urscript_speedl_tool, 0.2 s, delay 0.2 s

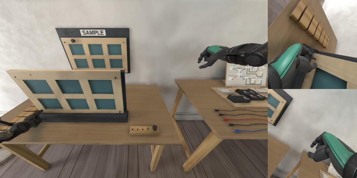R 350 150 461, 0 81 59, -2 -59 81, 8, tips 15 31 124, 15 64 125, 6 43 74, -10 40 66, -21 39 60. L -682 501 442, 0 5 100, 71 -70 3, 7, tips 15 -30 125, 15 -61 125, 7 -44 74, -10 -40 66, -21 -39 60. Base. Head 0 28. Camera 1338, 0 56 83, 100 0 0

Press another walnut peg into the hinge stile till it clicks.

speedl(in_tool([0.000, 0.000, 0.000, 0.00, 0.00, 0.00]), a=5) # right
rq_move(236) # right
set_thumb([0.000, 0.000, 0.000]) # right
set_index([0.000, 0.000, 0.000]) # right
set_middle([0.000, 0.000, 0.000]) # right
set_ring([0.000, 0.000, 0.000]) # right
set_little([0.000, 0.000, 0.000]) # right
speedl(in_tool([0.003, 0.000, 0.010, 0.00, 0.00, 0.00]), a=5) # left
rq_move(228) # left
set_thumb([0.000, 0.000, 0.000]) # left
set_index([0.000, -0.005, 0.002]) # left
set_middle([0.000, 0.000, 0.000]) # left
set_ring([0.000, 0.000, 0.000]) # left
set_little([0.000, 0.000, 0.000]) # left
set_base([0.000, 0.000, 0.00])
set_head([0.00, 0.00])
